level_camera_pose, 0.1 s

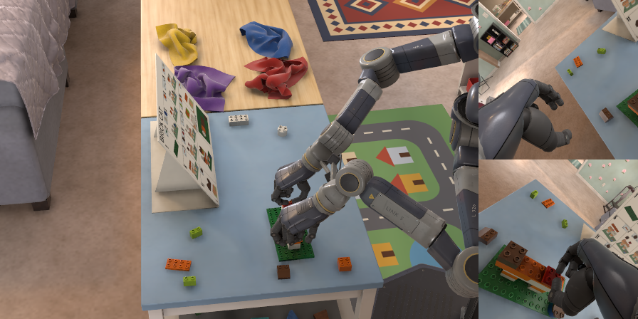R 119 1284 1262, 0 100 -1, -100 0 -10, 2, tips 18 33 106, 19 55 107, 6 43 74, -10 40 65, -21 39 59. L 118 1175 1043, 0 100 0, 100 0 1, 43, tips 15 -18 124, 23 -75 125, 7 -76 125, -10 -41 66, -21 -39 60. Base. Camera 2138, -1 66 75, 100 1 0
R530821565500600499400500490002t500500500i500500500m500500500r500500500l500500500 L530794511500600500600500501043t500500500i500500500m500500500r500500500l500500500 B500500500

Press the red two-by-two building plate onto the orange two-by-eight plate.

R530821565500600499400500490000t500502500i499502501m500500501r500500501l500500501 Ll500500499
